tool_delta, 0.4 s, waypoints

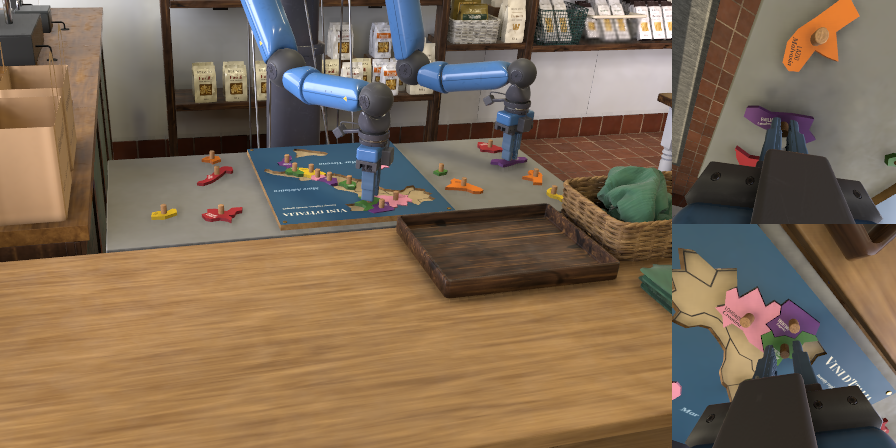R 105 694 1591, 0 100 0, -34 0 -94, 25. L 496 704 1903, 0 100 0, -83 0 -56, 12. Base. Camera 719, 2 44 90, 100 -4 0

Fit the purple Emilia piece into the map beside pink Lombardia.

R476513479500500502512 L500526466500500503488 B500500500
